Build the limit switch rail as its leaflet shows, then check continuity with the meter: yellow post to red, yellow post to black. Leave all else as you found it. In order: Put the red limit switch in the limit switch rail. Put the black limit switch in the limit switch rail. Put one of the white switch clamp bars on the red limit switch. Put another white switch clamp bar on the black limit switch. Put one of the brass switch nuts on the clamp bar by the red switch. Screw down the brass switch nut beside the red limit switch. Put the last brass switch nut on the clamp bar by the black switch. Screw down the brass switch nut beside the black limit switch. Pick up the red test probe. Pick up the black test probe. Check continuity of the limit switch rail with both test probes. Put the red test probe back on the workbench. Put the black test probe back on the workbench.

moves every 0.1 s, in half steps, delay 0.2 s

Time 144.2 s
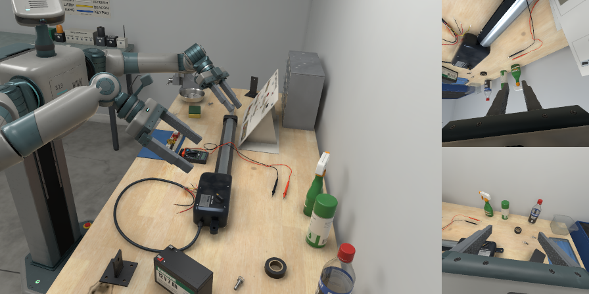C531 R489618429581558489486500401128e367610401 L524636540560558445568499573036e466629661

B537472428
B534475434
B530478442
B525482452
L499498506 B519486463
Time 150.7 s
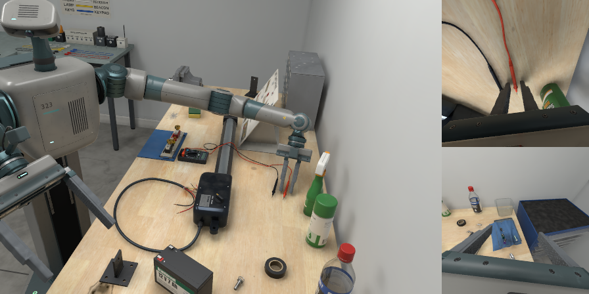C531 R447618354572557461452500412128e319610370 L574703509483585450594500467027e508642579

L496506502
L496508502
L497498501
hold
hold
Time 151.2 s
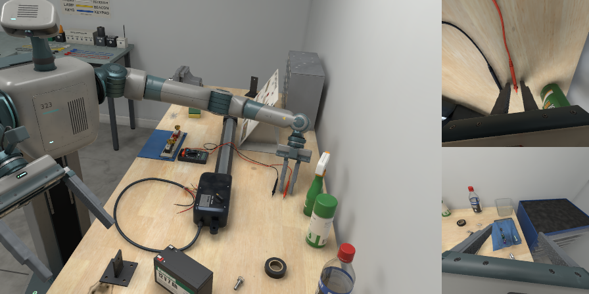C531 R446618354572557461452500412128e319610370 L574703509483585450594499467027e508643579

hold
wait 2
L497498501500500500473
hold
L497498501
hold
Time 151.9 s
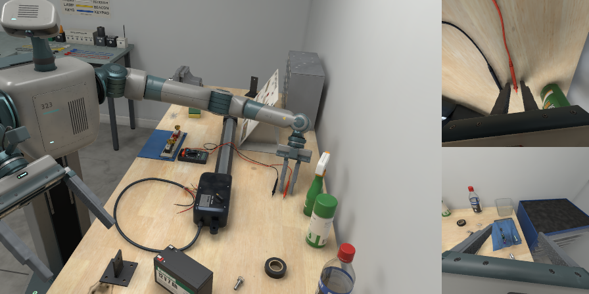C531 R447618354572557461452500412128e320610370 L574703509483585450594500467016e508642579

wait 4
L496498500
L494498499
hold
hold
hold
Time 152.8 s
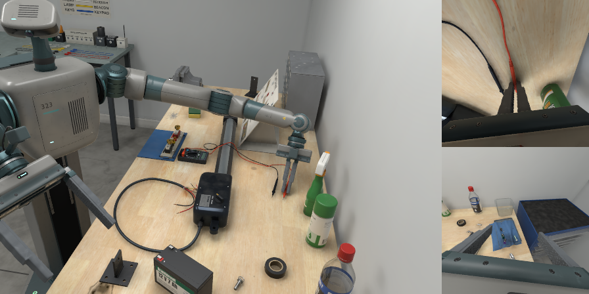C531 R447618354572557461452500412128e319610370 L574703509483585450594500467008e508642579

L495472501
L493448500
L492426502
L486418504
L471416506
L452412507
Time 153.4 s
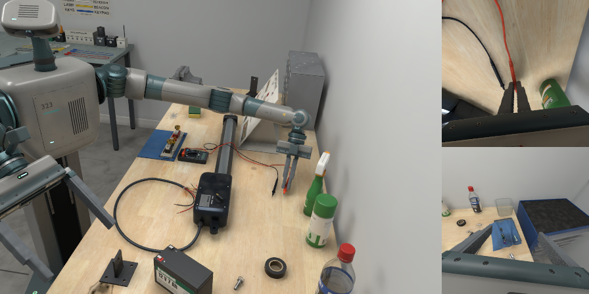C531 R447618354572557461452500412128e319610370 L573697509483585450594500467008e508640581

L431412511
L417410512500502500500
L411416511498506499500
L413426507498510496500
L422442504495518493500
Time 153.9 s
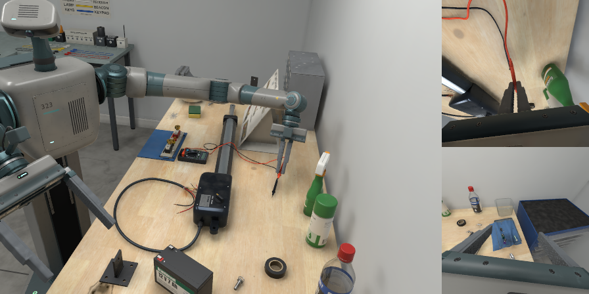C531 R447618354572557461452500412128e319610370 L566682510483585451594499467008e507635594

L432458498494524490500
L443474490493532484500
L451486485490536481500
L457494482490540478500
L459498483490542478500
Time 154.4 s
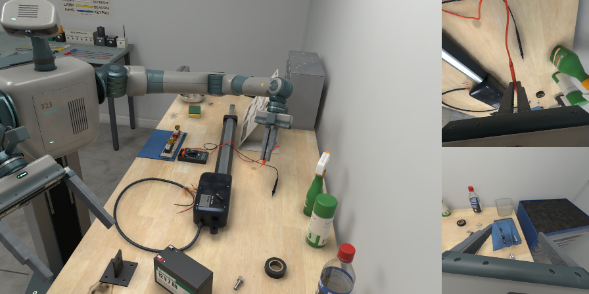C531 R447618354572557461452500412128e320610370 L549669511483585450589492456008e504632605

L459498483491544476500
L459500483489544475500
L460500482489542475500
L460500482488542477500
L460498482490542478500
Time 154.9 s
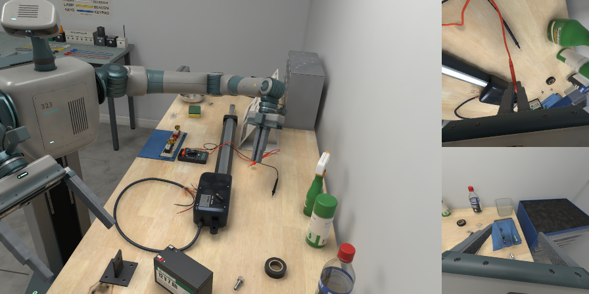C531 R447618354572557461452500412128e320610370 L541668507482585450570475433008e503634607

L459500483491542476500
L462500483491542476500
L460500482489542475500
L462498483489544475500
L459500483489544475500
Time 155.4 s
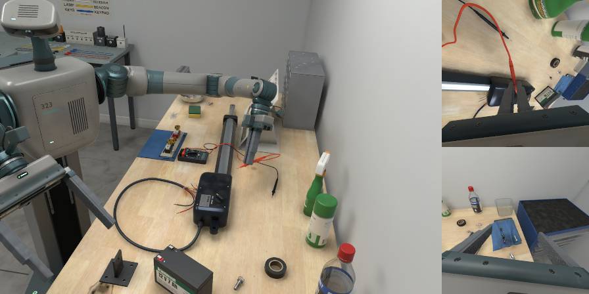C531 R447618354572557461452500412128e320610370 L533669504482584449542460419008e502636608

L459500483489544475500
L459500483491542476500
L462500483491542476500e502504492
L462500483489542475500e502504492
L462500483489542475500e502504492
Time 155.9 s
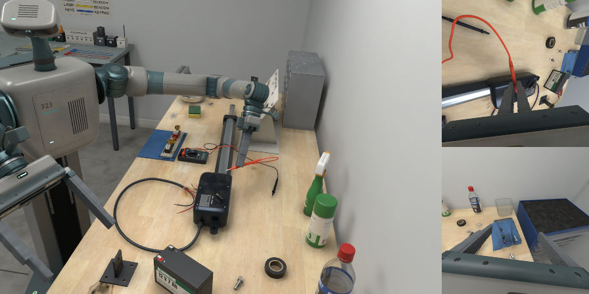C531 R447618354572557461452500412128e320610370 L526669500481583448508449414008e502637608

L459500483489542475500e501506494
L459500483489542475500
L459500483491542476500
L461500484491542476500
L461500484491542476500
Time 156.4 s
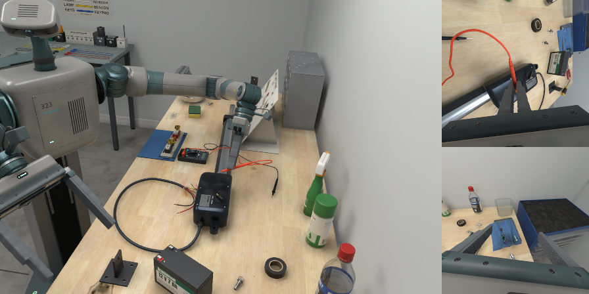C531 R447618354572557461452500412128e320610370 L518670496480583448474444421008e502638608

L461500484489542475500
L459500483489542475500
L459500483489544475500
L461500484491540476500
L472500489494530483500
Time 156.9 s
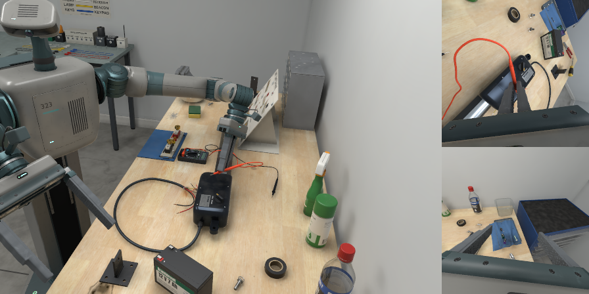C531 R447618354572557461452500412128e320610370 L510670493479583448443446438008e502640606

hold
hold
hold
hold
hold
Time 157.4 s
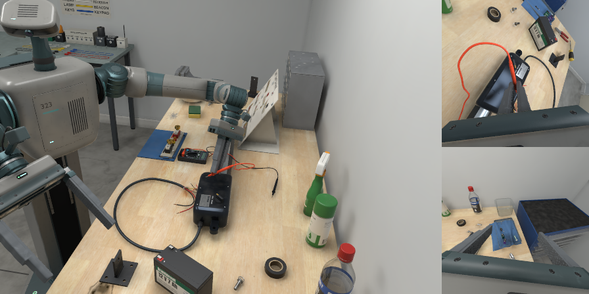C531 R447618354572557461452500412128e320610370 L505670490478583449427451452008e503641604

hold
L499498502
L501498503
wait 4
B500499505
B500498515
B500497527
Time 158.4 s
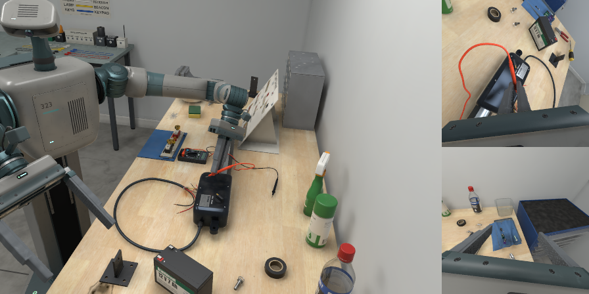C531 R447618354572557461452500412128e320610370 L506670491478583449427451452008e503641604

B501496537
B501495547
B501494556
B501493564
B502492571
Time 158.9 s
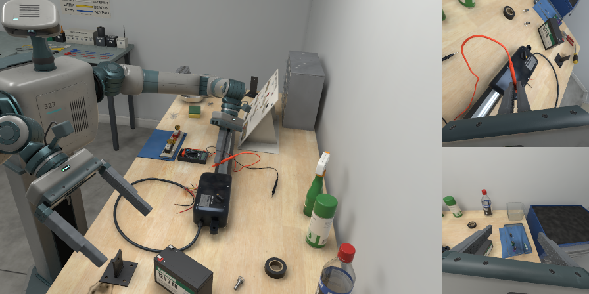C531 R467618366576557470463500407128e336610366 L509671508485583447433451443008e494641618

B502491577
B502490581
B501490583
B502491583
B502491583
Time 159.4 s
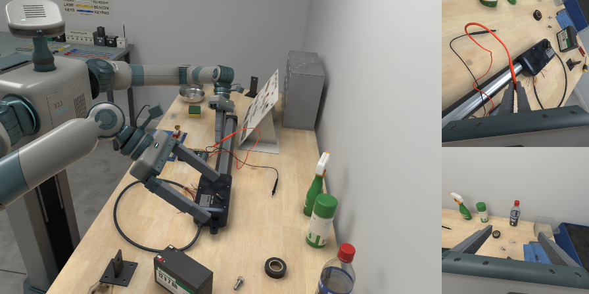C531 R506618398581558491489500401128e378610363 L508671547499583444451451428008e466641648

B502491580
B501491577
B501492571
B501493564
B501494555
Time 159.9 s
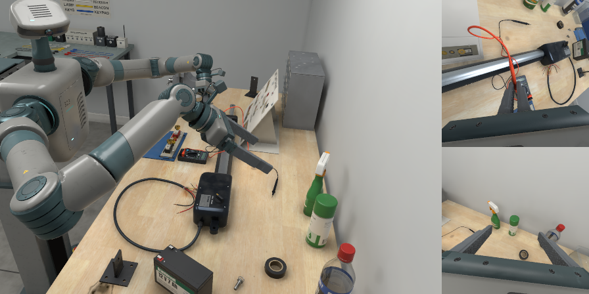C531 R536618444580558515518500402128e424610374 L496671587515583446474451417008e426641671

L498498499 B501495547
B501496537
B501497526
B500498515
hold
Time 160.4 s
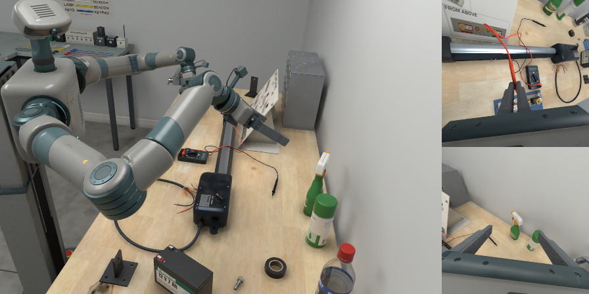C531 R548618475577558528535500406128e452610388 L483670608524583450488451413008e397641680

hold
hold
hold
hold
R493520521492488507488
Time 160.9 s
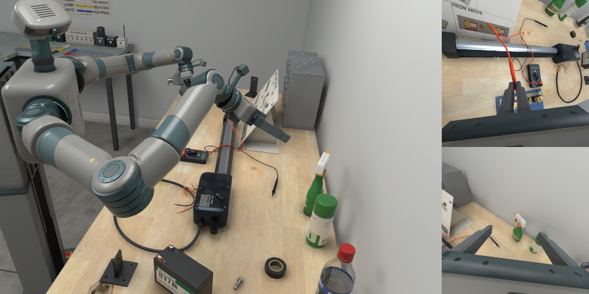C531 R549618477576557530536500407128e455610390 L482670610525583451490451413008e393641681

R488544544485478514476
R485564563479468520500
R484570567476466521487
R483572569475464523500
R480570567475464523488
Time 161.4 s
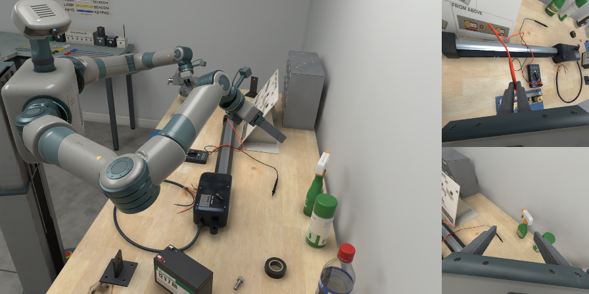C531 R547625484568565534547496412092e458610393 L482670610525583451490451413008e393641681

R481570565475464523500
R481570565475464523488
R481570565475464523500
R481570565477464524488
R482568563478464522500e545500581
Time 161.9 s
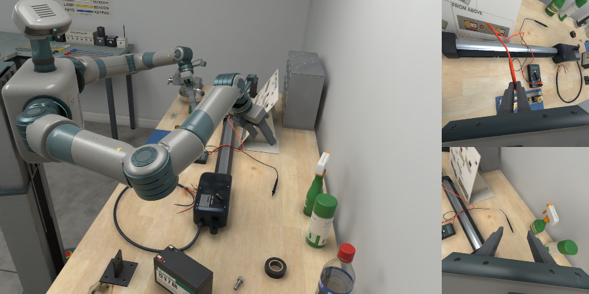C531 R544640498547581535569491428067e467610404 L482670610525583450490451413008e393641681

R482568563476464521487
R481568561476464521500
R483566562476464521488
R491568555476468521500
R503568548480470519497
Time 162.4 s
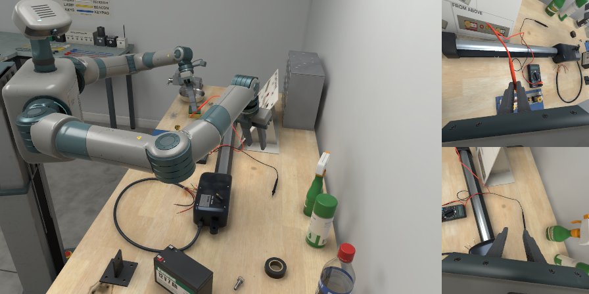C531 R541655511524592530586494450031e476611420 L482670610525583451490451413008e393641681

R520570534484476516500
R538568522487480511500
R560570509492488507500
R575572497
R587572490497498501500
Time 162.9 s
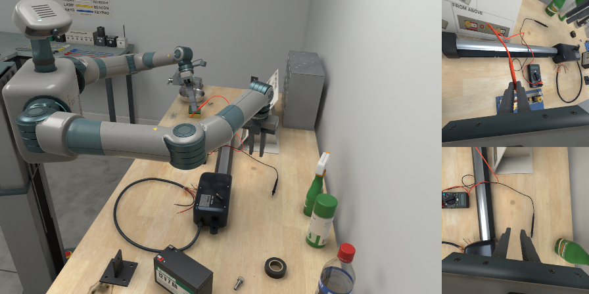C531 R545669519508597521595500467027e483614440 L482670610525583450490451413008e393641681

R590572485
R575570486
R558570487
R538568490
R526564492
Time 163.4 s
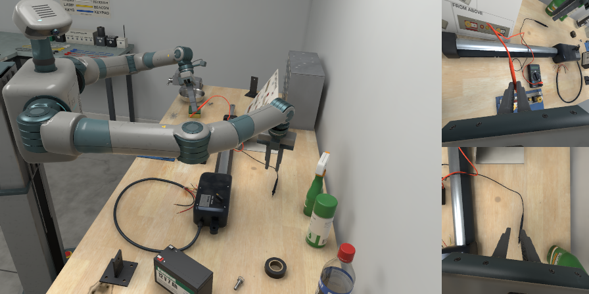C531 R560682518505598520595501470027e486621456 L482671610525583450490451413008e393641681

R513546494
hold
hold
R497500498501500498500
hold
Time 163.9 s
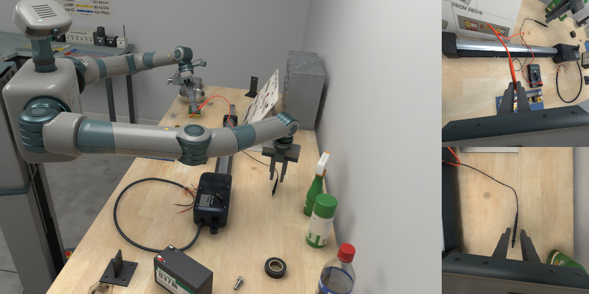C531 R566694517506598519595500469027e486627463 L482670610525583450490451413008e393641681

hold
hold
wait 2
R496498495
hold
hold
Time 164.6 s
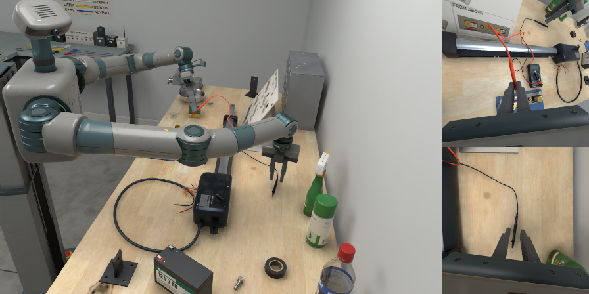C531 R566694517506598520595500469027e486627462 L482671610525583450490451413008e393641681

R498498496
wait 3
R495500497
R495504497
R496508495
R496512495
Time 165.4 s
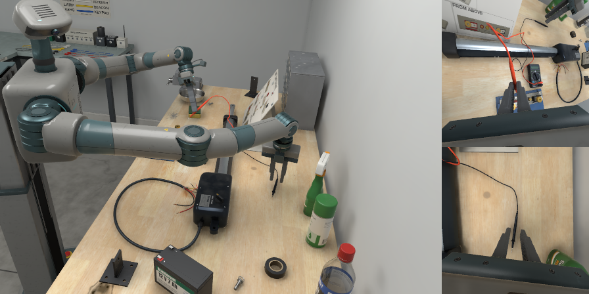C531 R566694517506598520595500469027e486627462 L482670610525583450490451413008e393641681

R496512495
R495512497500498500500
R495512497
R495512497
R495512497
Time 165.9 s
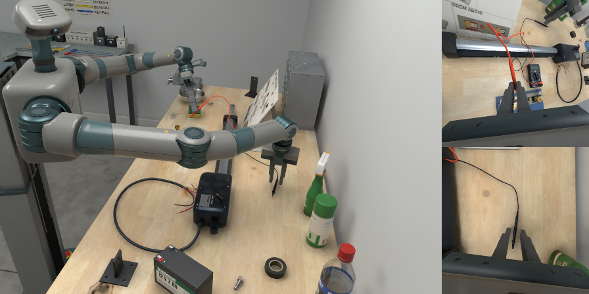C531 R565697517506598520595500469027e486628462 L482670610525583450490451413008e393641681

R496512495
R496512495
R498514496
R497514498
R497514498
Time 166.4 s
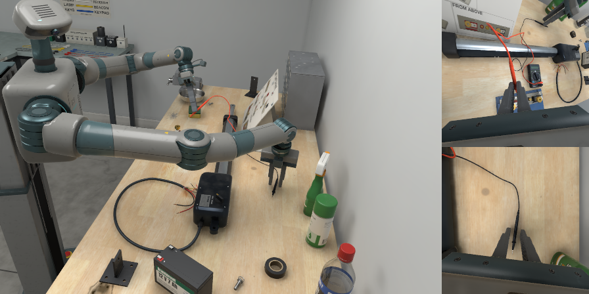C531 R565700517506598520595500470027e486630461 L482670610525583450490451413008e393641681

R497512498
R497510498
R497508498
R497506498
R497504498
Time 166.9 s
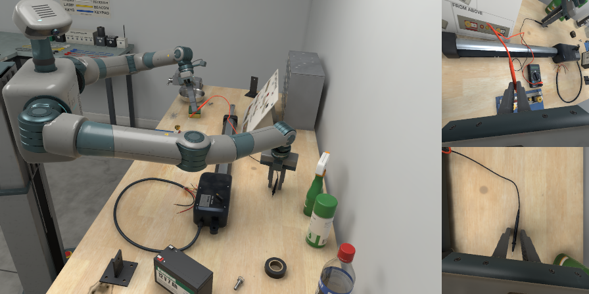C531 R565703517506598520595500470027e486632462 L482670610525583450490451413008e393641681

R497504498
R497504498
R497506498
hold
R497498498
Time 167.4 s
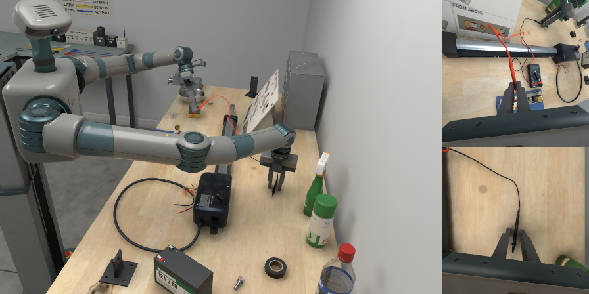C531 R565704517506598520595500470027e486632462 L482670610525583450490451413008e393641681

hold
hold
hold
hold
hold
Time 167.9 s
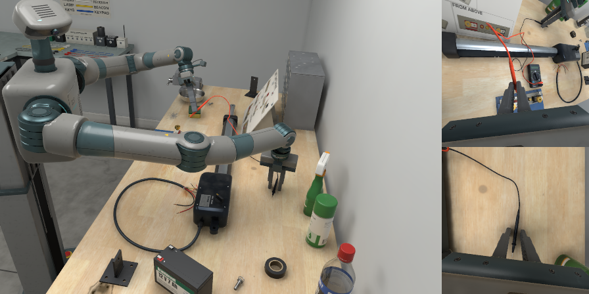C531 R565704517506598520595500470027e486632462 L482671610525583450490451413008e393641681

R497498498500500500473
hold
hold
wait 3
R494474499 L478508494
R491448499 L459520490
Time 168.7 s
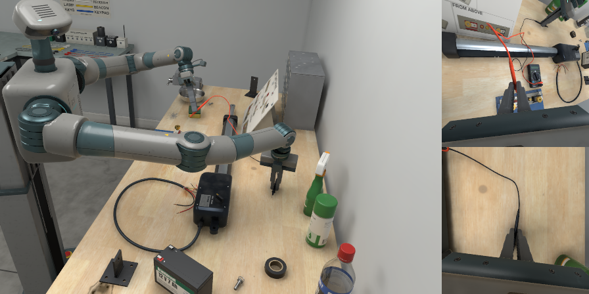C531 R565704517506598519595500470008e486632462 L482670610525583450490451413008e393641681

R489426498 L444528489
R485418498 L442530485
R469416501 L449528484500502500500
R453414505 L461526480
R432414507 L474524478
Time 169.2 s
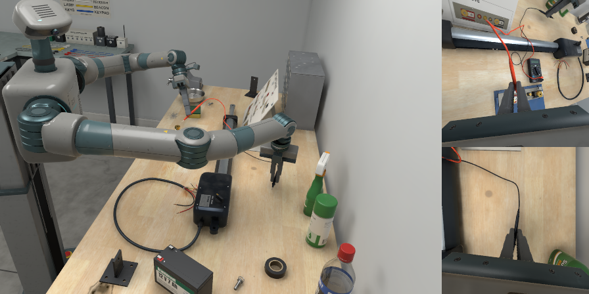C531 R564693517507598519595500470008e486627460 L474675609526583451490452413008e386641683

R416412509502500501500 L483520474
R406418515504504500500 L488518472
R405426521507508500500 L491518472
R406444531510516499500 L493518473
R408458539515522497500 L494518471
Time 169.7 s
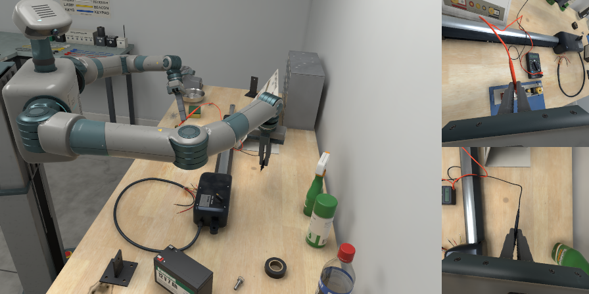C531 R550676519508598520595499469008e485619447 L469680604525583450489451413008e383643683

R410476548519530495500 L495518472
R414488554523534492500 L494516474
R414496557526538492500 L495510481
R415500560526540492500
R417500561527542493500 L499500495
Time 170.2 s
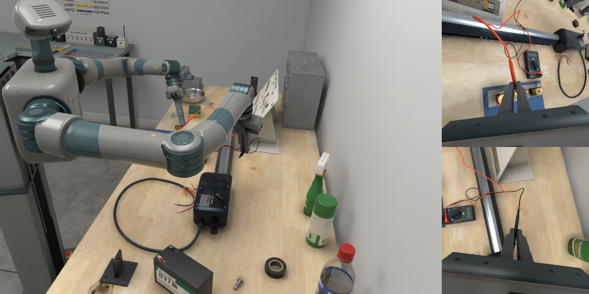C531 R532670529517594528588499452008e482617435 L468684599525583450489451413008e384645682

R417500561526542492500
R418500559527542490500
R418500559527542490500
R418500559527542490500
R418498559527540490500
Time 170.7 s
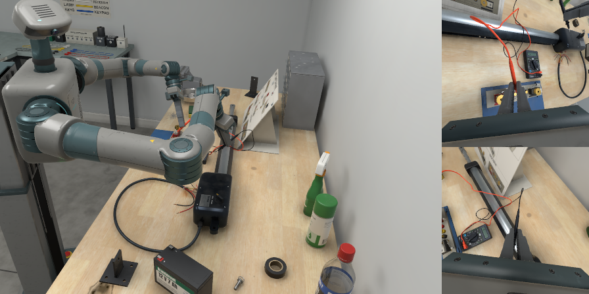C531 R516670541533587537570504429008e481620432 L468685598525583450489451413008e385646682

R416500558527540490500e515530566
R417500556527542490500e516532585
R418500554527542490500e515534599
R418500554526542492500e513538614
R421498554525542489500e509538630
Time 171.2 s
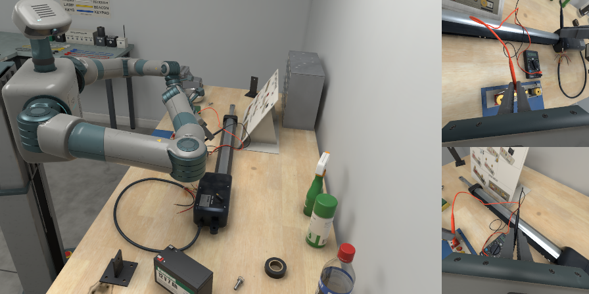C531 R499670553551576540547514413008e484626442 L468685598525583450489451413008e385646682

R421498554524540491500e504522638
R426502552522538490500e499494642
R432506553521534491500e494466639
R442514552516528493500e490448630
R451518553513522494500e483446622 Le503498499
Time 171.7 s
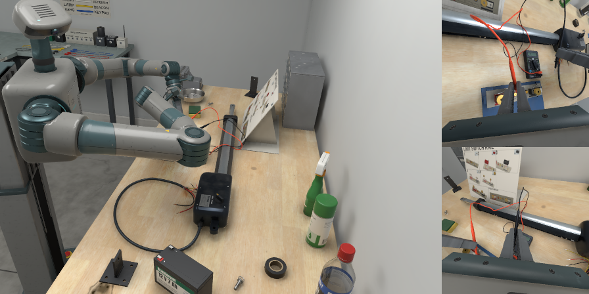C531 R484671565566566535523527407008e486632468 L468685599525583450489451413008e385646682

R463524553509516496500e479450608 L498498496
R471528555508512498500e478462594
R480534555e478472578
R484536556e478488566
R489538556e481506558
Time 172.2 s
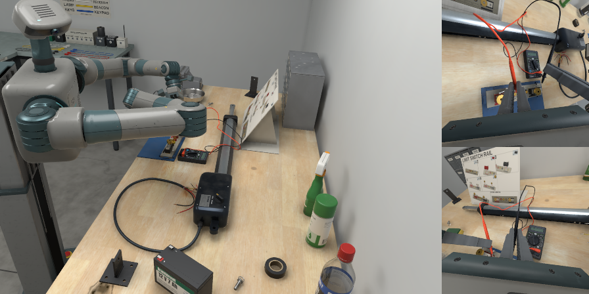C531 R476675575573560531512534407008e483622493 L468685599525583450489451413008e385646682

R491536552
R492526537
hold
hold
hold
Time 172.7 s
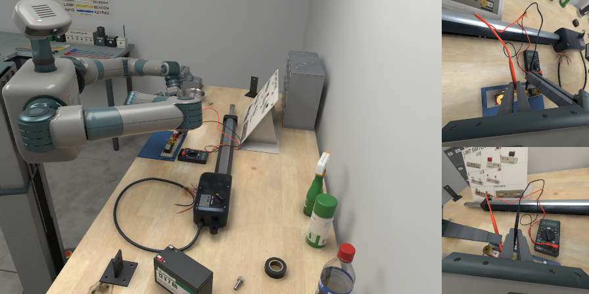C531 R474683587574560530510535407008e479622504 L468685599525583450489451413008e385646682

hold
R498498499
hold
hold
hold
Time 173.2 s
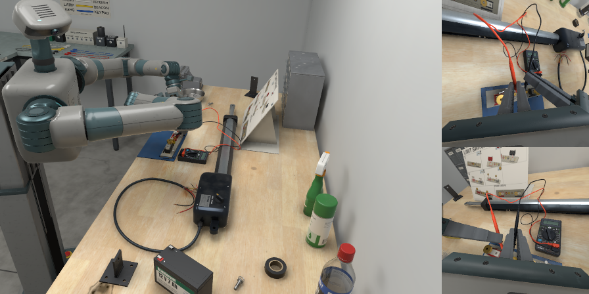C531 R474683587574560531510535407008e478623505 L468685598525583450489451413008e385646682

R499498497
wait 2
R501502498 L498502499
R501508498500502500500 L500506500
R502512497 L500510500
R502514497 L501510498
R499512497 L499512497
R499512497 L499510497
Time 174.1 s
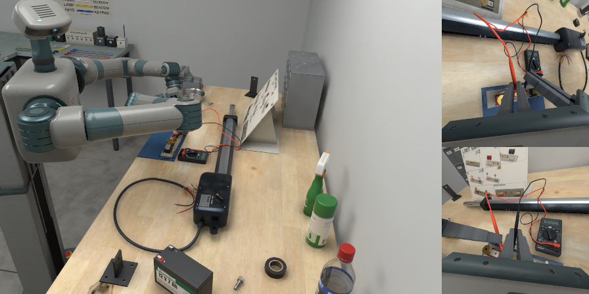C531 R474685587574561530510535407008e478624505 L468686599525583450489451413008e385646682

R499510497 L499510497
R499508497 L499508497
R499508497 L499508497
R498506496 L498506496
R498506496 L497504498
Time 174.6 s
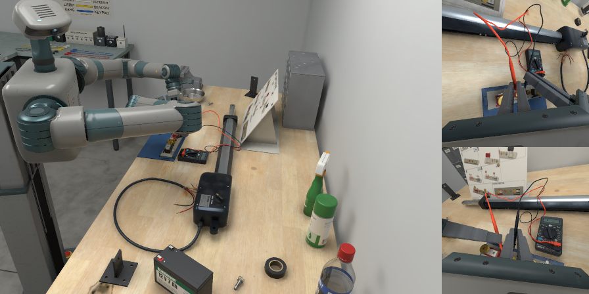C531 R474687587574560530510535407008e478626505 L469688599525583450489451413008e385647682

R499504497498500499500
hold
hold
hold
hold
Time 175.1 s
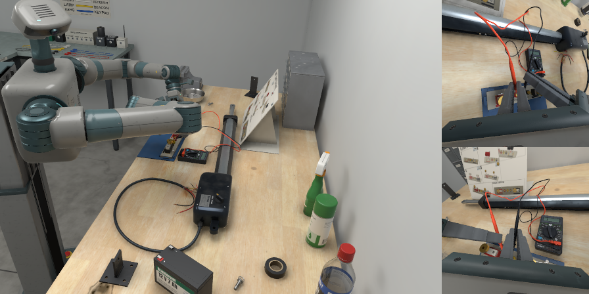C531 R474688587573561530509535407008e478626505 L468689599525583450489451414008e384648682

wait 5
R499494497 L498496499
R499486497 L498488499
R500480496 L498482496
R499478495 L498478492
R496482486 L496482486
R496488479e503490490 L495486481
